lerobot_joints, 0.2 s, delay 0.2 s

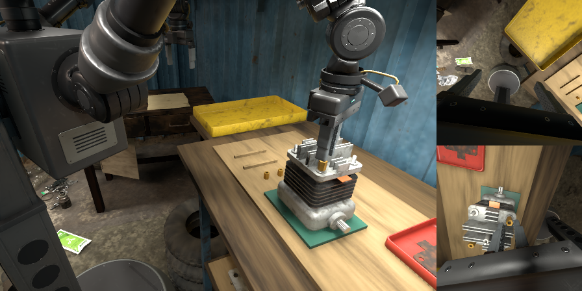R joints 8 136 -30 117 -52 32 -150, 287 -597 1052, 0 0 -100, -99 13 0, 19. L joints 127 0 -114 76 -77 42 163, 551 48 1102, 0 0 -100, 0 -100 0, 110. Torso joints 682. Camera -173 -690 1297, 70 53 -48, 61 -79 0
{"right_j1.pos": 7.5, "right_j2.pos": 136.2, "right_j3.pos": -29.5, "right_j4.pos": 116.8, "right_j5.pos": -51.7, "right_j6.pos": 32.4, "right_j7.pos": -149.8, "right_grip.pos": 17, "left_j1.pos": 127.2, "left_j2.pos": -0.1, "left_j3.pos": -113.9, "left_j4.pos": 75.8, "left_j5.pos": -77.2, "left_j6.pos": 41.7, "left_j7.pos": 162.6, "left_grip.pos": 100, "t1.pos": 682.1}

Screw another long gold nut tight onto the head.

{"right_j1.pos": 6.7, "right_j2.pos": 134.9, "right_j3.pos": -30.8, "right_j4.pos": 118.0, "right_j5.pos": -49.8, "right_j6.pos": 29.6, "right_j7.pos": -160.7, "right_grip.pos": 17, "left_j1.pos": 127.2, "left_j2.pos": 0.1, "left_j3.pos": -113.8, "left_j4.pos": 76.0, "left_j5.pos": -77.2, "left_j6.pos": 41.6, "left_j7.pos": 162.7, "left_grip.pos": 100, "t1.pos": 682.2}
